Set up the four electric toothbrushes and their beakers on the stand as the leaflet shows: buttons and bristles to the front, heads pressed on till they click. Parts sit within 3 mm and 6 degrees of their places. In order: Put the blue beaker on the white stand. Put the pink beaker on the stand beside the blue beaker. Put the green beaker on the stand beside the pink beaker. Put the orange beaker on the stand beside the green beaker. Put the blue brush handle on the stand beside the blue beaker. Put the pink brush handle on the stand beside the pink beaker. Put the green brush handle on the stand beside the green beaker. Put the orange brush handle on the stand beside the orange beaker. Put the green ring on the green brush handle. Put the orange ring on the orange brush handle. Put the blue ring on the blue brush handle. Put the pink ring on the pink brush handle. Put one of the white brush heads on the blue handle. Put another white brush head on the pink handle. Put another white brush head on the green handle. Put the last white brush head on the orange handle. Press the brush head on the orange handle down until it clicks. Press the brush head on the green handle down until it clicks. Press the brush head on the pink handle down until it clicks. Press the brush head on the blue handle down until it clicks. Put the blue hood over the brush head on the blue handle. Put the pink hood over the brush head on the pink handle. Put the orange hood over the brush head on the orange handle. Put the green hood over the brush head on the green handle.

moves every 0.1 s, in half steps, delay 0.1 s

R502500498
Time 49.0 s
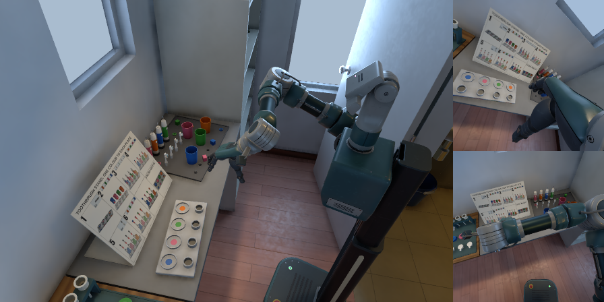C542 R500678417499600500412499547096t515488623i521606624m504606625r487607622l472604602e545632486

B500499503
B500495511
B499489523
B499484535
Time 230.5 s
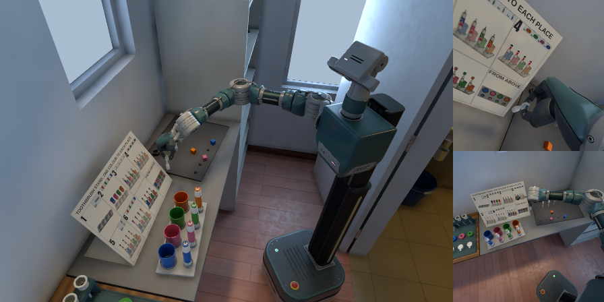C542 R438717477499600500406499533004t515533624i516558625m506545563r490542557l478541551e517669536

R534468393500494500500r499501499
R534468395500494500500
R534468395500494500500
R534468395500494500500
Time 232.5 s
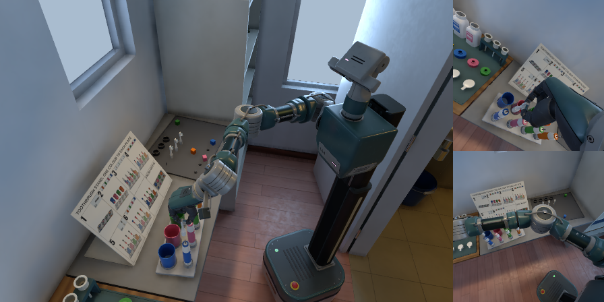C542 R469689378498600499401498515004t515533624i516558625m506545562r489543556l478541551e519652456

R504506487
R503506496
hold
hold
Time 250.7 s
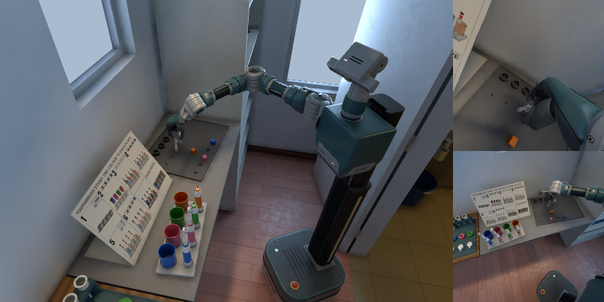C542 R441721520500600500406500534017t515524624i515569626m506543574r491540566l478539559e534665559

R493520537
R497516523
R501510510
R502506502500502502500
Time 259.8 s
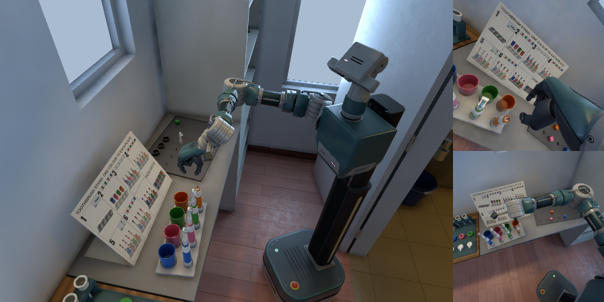C542 R467696439498600500402498518017t515525624i515570626m506544574r490540566l479539559e510657514

R480526606500506500500e530514589
R480526604500506500500e533512582
R480530604502506500500
R478524606500506500500
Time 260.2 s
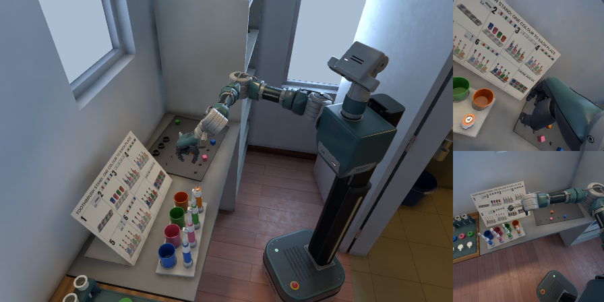C542 R462702461499600500402499522017t515525624i515570626m506544574r490540566l479539559e515659533

R478526606500506500500
R480526606500508500500
R480528604500508500500
R480528604500506500500e546506556
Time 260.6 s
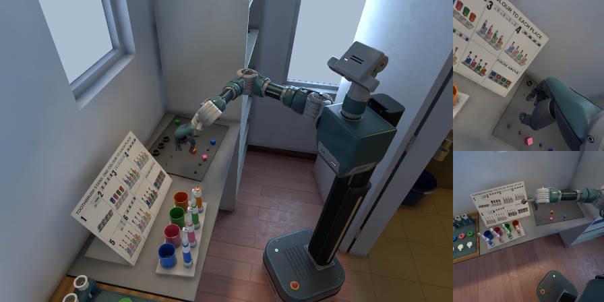C542 R457708483499600500404499527017t515525624i515570626m506544574r490540566l479539559e524663547

R478526606500506500500e545502550
R478524606500506500500e542500545
R480526604500506500500
R480526604500506500500
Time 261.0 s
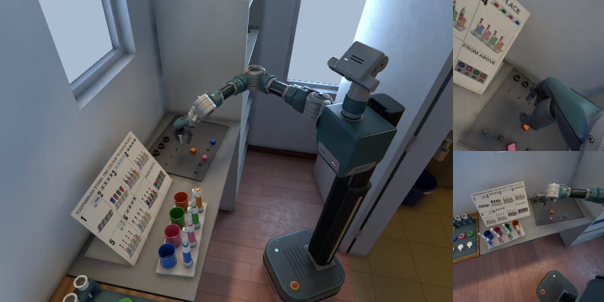C542 R452714505500600500405500531017t515525624i515570626m506544574r490540566l479539559e533663558

R480526604500506500500
R479524602500506500500
R480524591500506502500
R483520581500504502500
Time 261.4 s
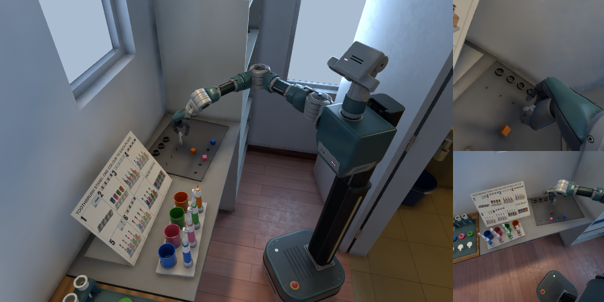C542 R447719526500600500406500534017t515525624i515570626m506544574r490540566l479539559e540665564

R488520564
R492518549500502500500
R496518533
R497516521500502502500
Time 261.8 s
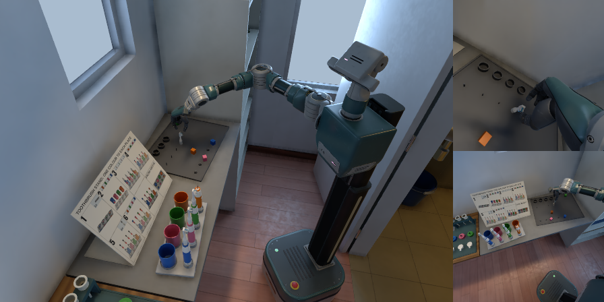C542 R444724539500600500407500536017t515525624i515570626m506544574r490540566l479539559e543666566

R499510510
R503506504
hold
hold
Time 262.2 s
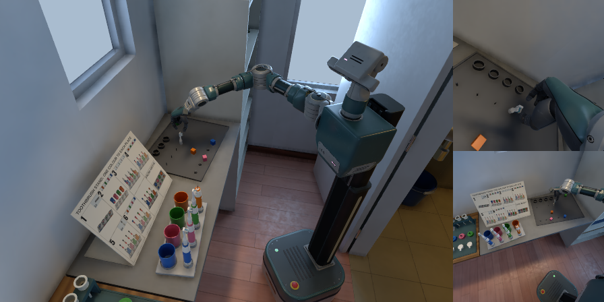C542 R443726541500600500407500537017t515525624i515570626m506544574r490540566l479539559e543666566

hold
R503506496502502500500
R503516496
R504524497
R504526499t500503500i500496500
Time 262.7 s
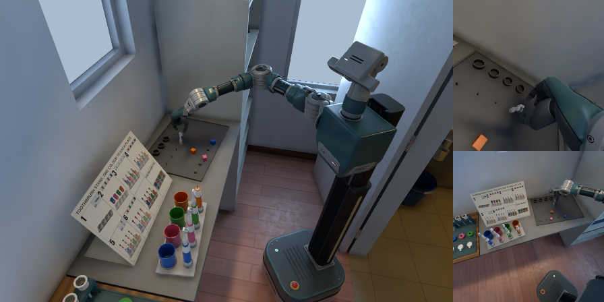C542 R443728540500600500407500537017t515525624i515570626m506544574r490540566l479539559e543667566

R504526499t500505500i500494500
R502522500i500494500
Rt500504500i500494500
R502502498t500504500i500494500
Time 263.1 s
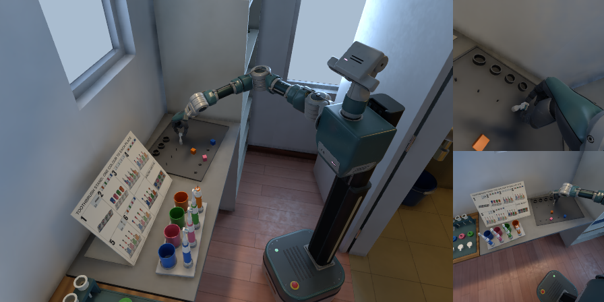C542 R443733541500600500407500537010t515529624i515565626m506544574r490540566l479539559e542668566

R504498497t500504500i501493500
Rt500504500i501493500
Rt500503499i501495498
Rt501508497i501492496m500500498r500500498l500500498
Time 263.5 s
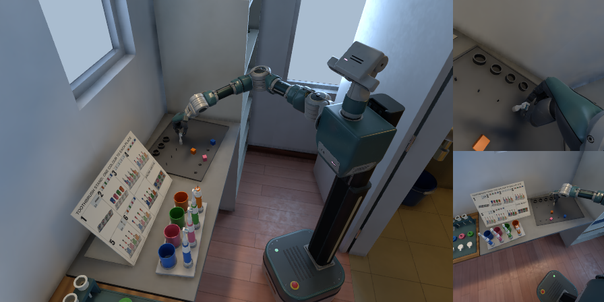C542 R443734541500600500407500537005t515531625i516559627m506544574r490540566l479539559e542668566

Rt501513496i502488495m500500497r500500497l501500497
Rt501514496r500500497
Ri502488496m500500497r500500497l501501497
Rm500500497r500500497
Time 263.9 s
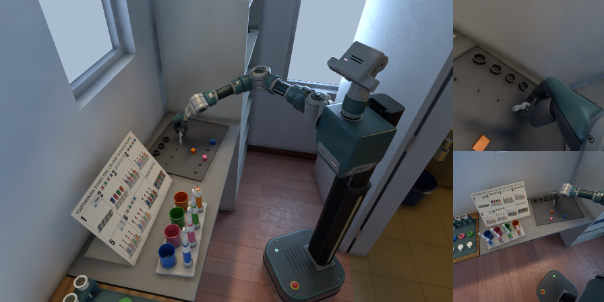C542 R443734541500600500407500537004t515532624i516558625m506544571r490540563l479539557e542668566

R502494498m500500497r500500497l500500498
R502478498m500500497r500500497l500500498
R503460496e500486502
R508450483t502512496m500500497r500501497l500501498
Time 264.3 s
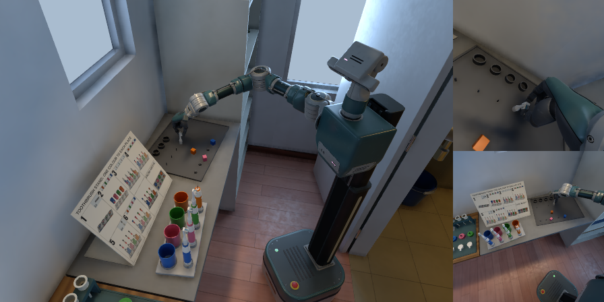C542 R443732541500600500407500537004t515532624i516558625m506544568r490540560l479540554e542668566

R513448464500498500500
R520454437500496500500m500500497l500501498
R527458416500494500500
R531462399500494498500m500501498r499501499l500501499
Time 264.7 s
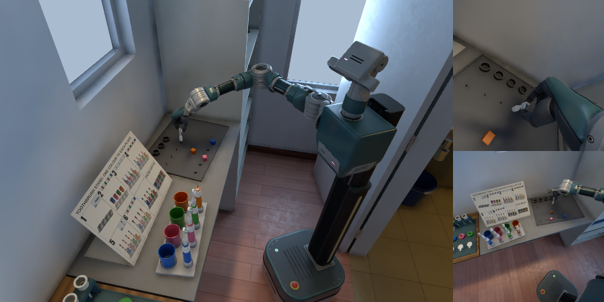C542 R445723534499600500407499536004t515532624i516558625m506544565r490541557l478541552e542665566

R532462393500494498500
R532462391500494500500
R532462393500492500500r500502499e466490472
R532462393500492500500e464486469
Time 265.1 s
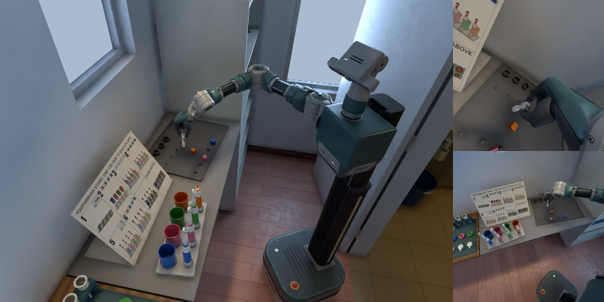C542 R451715513500600500405500532004t515532624i516558625m506545563r490542556l478542551e538665562

R532462391500492500500
R534464391500492500500
R532462391500492500500
R532462393500492498500
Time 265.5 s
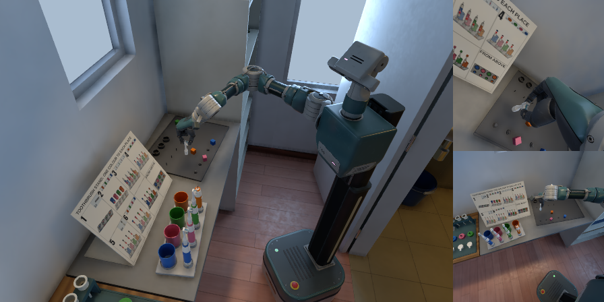C542 R458708491499600500404499527004t515532624i516558625m506545563r490543556l478542551e530663554

R532462393500492498500
R534462393500492500500e457480435
R534462391500492500500e459474431
R532460393500494500500
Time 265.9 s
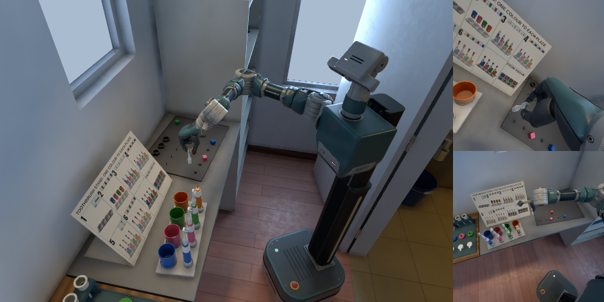C542 R464700469500600500402500522004t515532624i516558625m506545563r490543556l478542551e520660542

R530462393500494500500
R529468401500494500500
R527470412500494500500
R523476428
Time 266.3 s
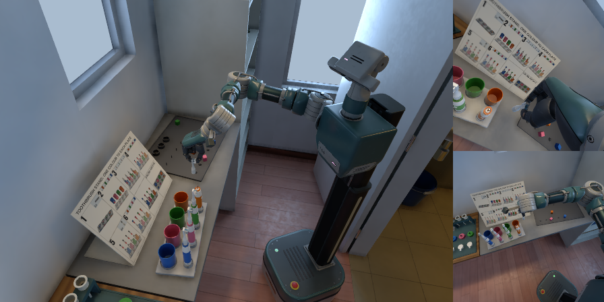C542 R470693448500600500401500517004t515532624i516558625m506545563r490543556l478542551e513656525

R519486443500498500500e489484451
R515496458500498500500e494488467
R510502470e495498476
R508504483
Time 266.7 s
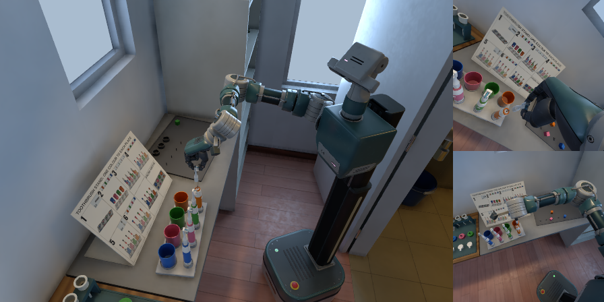C542 R474690435500600500401500515004t515532624i516558625m506545563r490543556l478542551e510653513

R505506493
hold
hold
hold
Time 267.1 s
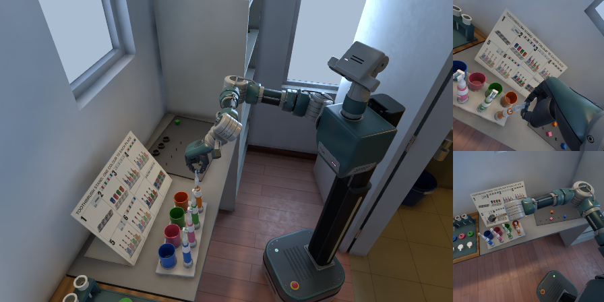C542 R474691434500600500401500515004t515532624i516558625m506545563r490543556l478542551e509653513

R504506499500502500500
R506512499500504498500
R506516499
R504514499
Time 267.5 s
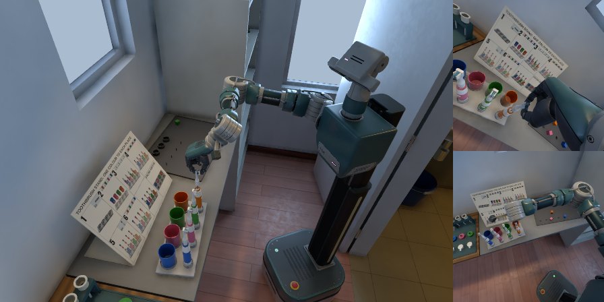C542 R475692434501600500401501517004t515532624i516558625m506545563r490543556l478542551e509654513

hold
hold
hold
R502506498
R502514498
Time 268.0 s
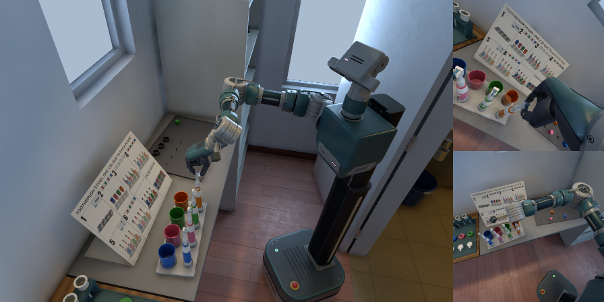C542 R475694434501600500401501517004t515532624i516558625m506545563r490543556l478542551e509655513

R504516499
R504516499
hold
Rt501509498i501491497
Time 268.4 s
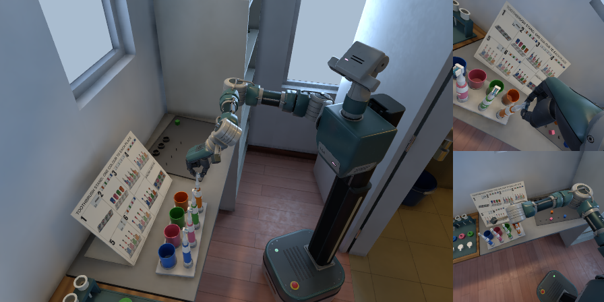C542 R475696434501600500401501517004t515532624i516558625m506545563r490543556l478542551e509656513

Rt500503499i500497499
Rt500499500i500501500
Rt500499500i500501500
Rt500499500i500502500
Rt500498500i500502500
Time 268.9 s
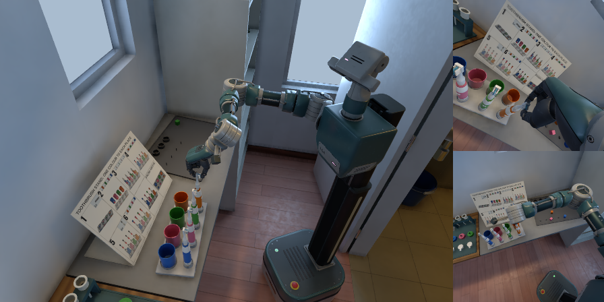C542 R475697434501600500401501517007t515531624i516560626m506545563r490543556l478542551e509657513

R504500499t500496500i499504500
Rt500497500m500500501
Rt500499500i499504500m500500502r500499502l500499501
Rt500501500m500497505r500498506l501498505
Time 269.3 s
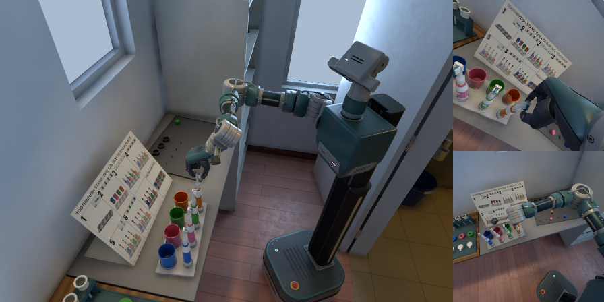C542 R475697434501600500401501517012t515527624i515563626m506545563r490543556l478542551e509657513

R502496498t500499500i500503500m500497506r500498504l500498504
R502482498t500497500i500504500m500499506r500498506l501499506
R504468497500498500500t500501500i500499500m500501504r500499505
R504466499500486502500m500501504l501500504
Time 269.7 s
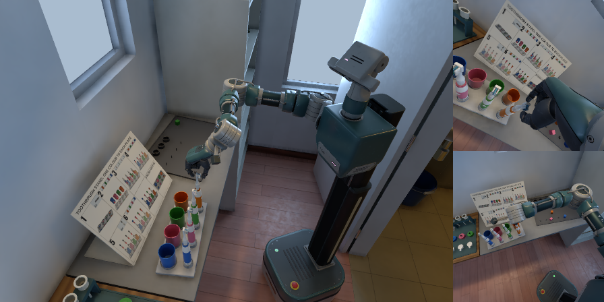C542 R475696434501600500401501517013t515526624i515567626m506543570r490541561l478540556e509657513

R504474499500472502500m500500502r500500502
R502482500500464500500m500500502r500500501
R502486498500462500500r500500501
R502486498500462500500e508498529
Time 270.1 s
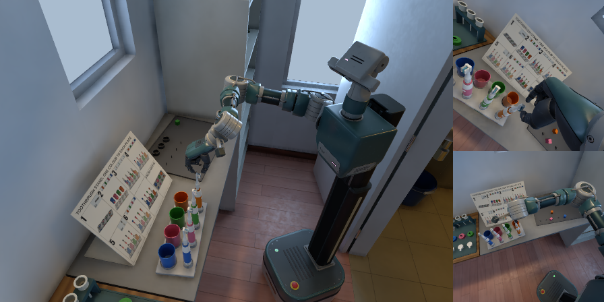C542 R475691434500600500400500501011t515528624i515565626m506543573r490540565l479539560e510655516

R504486497500462500500e508498527
R502486498498464500500e508500527
R502488498498464502500e507506525
R500492500498464502500e510504527
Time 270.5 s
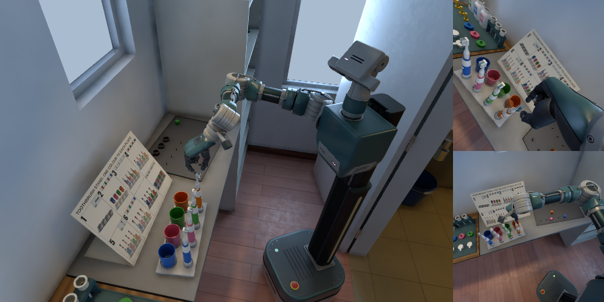C542 R475688433500600500403500474011t515528624i515565626m506543574r490540566l479539560e512654522

R498494500500466500500
R498498498500470500500
R500502498498476500500
R500506498498482500500
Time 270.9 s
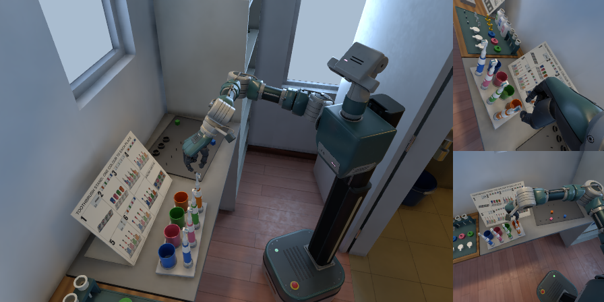C542 R474687434500600500412500452011t515528624i515565626m506543574r490540566l479539560e513655526

R500504500500488500500
hold
R504500497500498500500
hold
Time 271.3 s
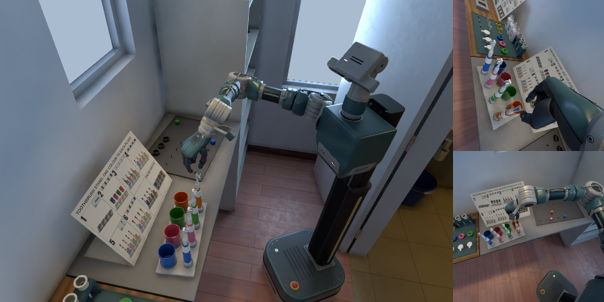C542 R473688434500600500417500444011t515528624i515565626m506543574r490540566l479539560e513657527

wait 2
Rt504502500i500503500m500500501
Rt527513498i499519501m499500514r500499505l500499501
Rt546532486i504553491m497529546r498509535l499500516
Rt545548469i508563479m496582544r494551553l492520539
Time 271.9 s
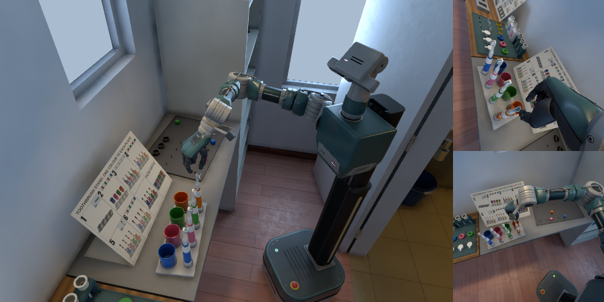C542 R473688434500600500417500444010t524532625i515571626m506543578r490540567l479539560e513657528

Rt520556458i509547477m498601513r492596529l482563536
Rt495546463i508526481m501573484r494587499l480577510
Rt488525479m502529483r499548482l486557487
Rt492508495i501501499m501505495
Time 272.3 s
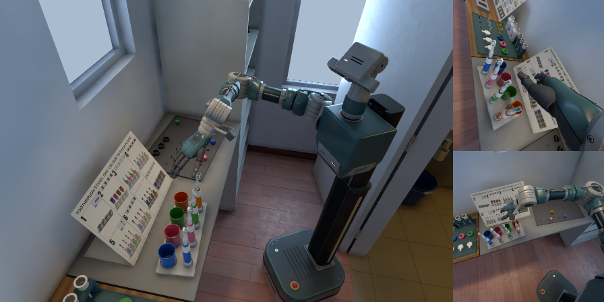C542 R473688434500600500417500444030t568593581i524637604m503641614r482626613l462596603e513657527

Rt498493506i494478518m500478513r501493504l499504496
Rt494479513i491445528m500431514r503451516l503479512
Rt483465512i493421520m501406480r506412493l512442511
Rt471457501i497437507m502427454r506420460l519426480
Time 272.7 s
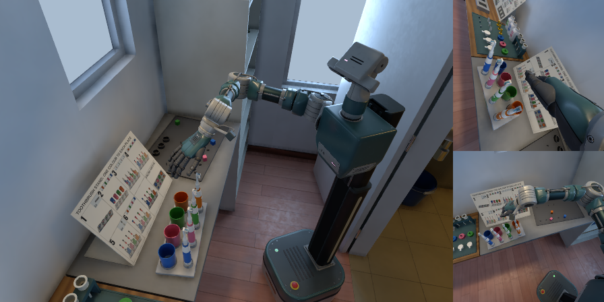C542 R473688434500600500417500444008t557593583i520616619m504616624r484621615l458613594e513657528

Rt472464494i501466498m502469456r504457448l514447459
Rt481477495i501488498m501494480l510481466
Rt490490496i500498499m500499493
Ri500497499l501500495
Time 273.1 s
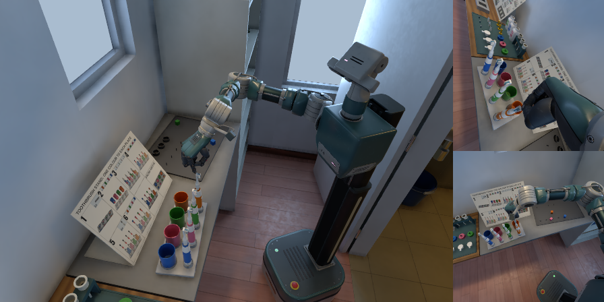C542 R473688434500600500417500444000t526548584i517554626m506544577r490541569l477538565e513657528

R502504500t498498498i500496499l500500496
R504512499500498500500i500497499
R504520499i500496499
R504522499
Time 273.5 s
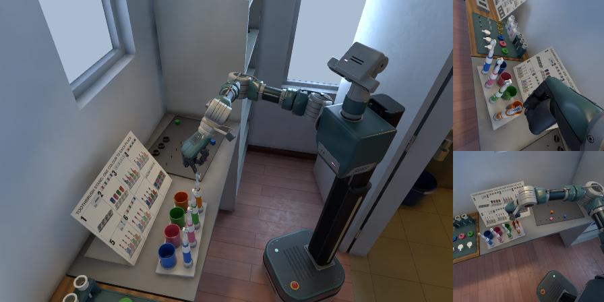C542 R473689434500600500418500443000t521544581i517550625m506543574r490540567l478538560e513657528

R502524500i500501500
R502524500
R504526499
Ri500502501
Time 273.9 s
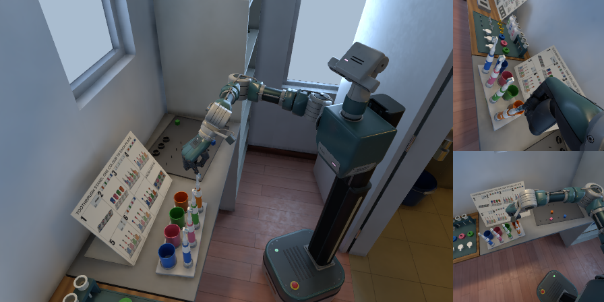C542 R473693434499600499418499443000t521544580i518544623m506543574r490540567l478538560e514659528

Ri499503501
hold
Ri499504502
hold
